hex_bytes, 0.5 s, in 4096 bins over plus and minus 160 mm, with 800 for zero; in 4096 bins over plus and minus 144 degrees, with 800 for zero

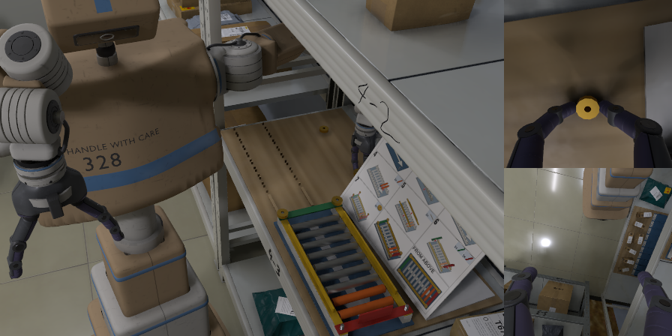R -266 593 528, 0 100 0, 88 0 48, 126, tips 0 -74 146, 0 74 147. L 317 1021 1219, 0 100 0, 23 0 -97, 27, tips 0 22 146, 0 -22 147. Base. Camera 1046, 0 64 77, 100 0 0

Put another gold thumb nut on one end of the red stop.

8008008008008008000008008008008008008007FD7FF7EE800800800EEC8007847D38008BB7C2800800800
